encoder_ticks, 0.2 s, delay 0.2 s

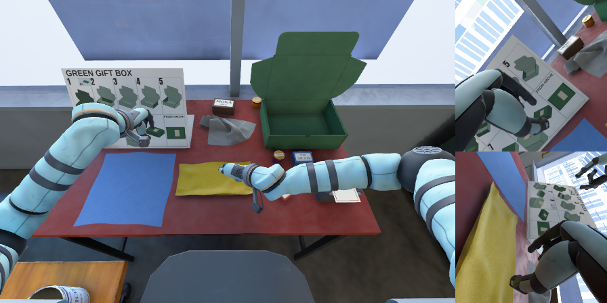R joints 56 40 -91 107 6 -44 64, 418 -9 877, 44 6 -89, 36 90 24, 27, tips 13 12 104, 12 67 105, 5 37 62. L joints 23 43 -19 121 54 -93 63, 482 228 1015, 17 -2 -99, -98 11 -17, 14, tips 12 -21 105, 13 -58 105, 6 -37 62. Torso joints 343. Base. Head 0 52. Camera 87 0 1464, 58 0 -81, 0 -100 0
2690,2506,1013,3270,2119,1552,2773,27,13,12,104,12,67,105,5,37,62,2311,2536,1829,3424,2662,992,2767,14,12,-21,105,13,-58,105,6,-37,62,343,0,0,2048,2047,2640

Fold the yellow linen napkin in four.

2816,2455,906,3205,2174,1632,2682,27,13,12,104,13,67,105,5,36,62,2362,2565,1858,3376,2734,1007,2716,14,12,-21,105,12,-59,105,6,-37,63,343,0,0,2048,2047,2641
